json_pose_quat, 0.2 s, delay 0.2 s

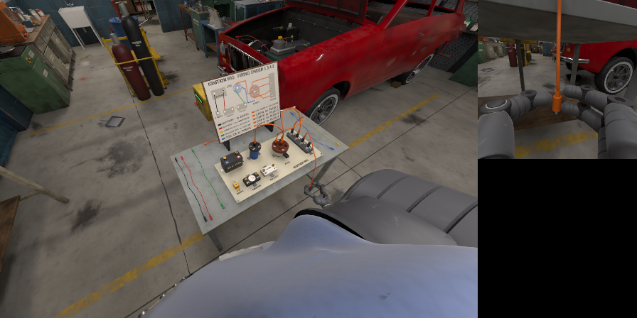R 421 -772 661, 98 -15 -11, -16 -99 -1, 15, tips 0 -20 158, 15 18 160, -15 17 160. Base. Camera 118 -41 1723, 56 -26 -79, -43 -90 0
{"arm": {"position": [0.421, -0.772, 0.661], "rotation": [0.049, 0.743, -0.061, 0.665], "gripper": 0.015, "thumb": [0.000, -0.020, 0.158], "index": [0.015, 0.018, 0.160], "middle": [-0.015, 0.017, 0.160]}, "base": [0.000, 0.000, 0.000]}

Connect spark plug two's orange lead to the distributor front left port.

{"arm": {"gripper": 0.008, "thumb": [0.000, -0.020, 0.159], "index": [0.015, 0.010, 0.160], "middle": [-0.015, 0.015, 0.159]}}
